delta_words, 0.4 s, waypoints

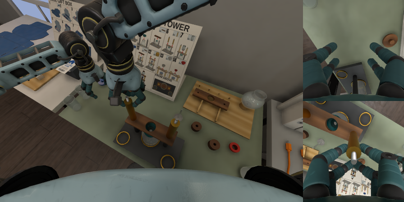R -68 317 206, -1 100 0, -100 -1 4, 18, tips 19 -16 130, 19 17 131, -19 5 126, -19 -5 126. L -239 444 342, 0 100 0, 71 0 71, 62, tips 19 39 131, 19 -39 131, -19 -39 131, -19 39 131. Base. Head 0 58. Camera 1335, 0 85 53, 100 0 0

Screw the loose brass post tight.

R up 1 cw 3 close 14t500525487i500463478m500476484r500523484 L left 1 tipaway 0 open 1i500500500m500501500r500500500 B500500500 E499499
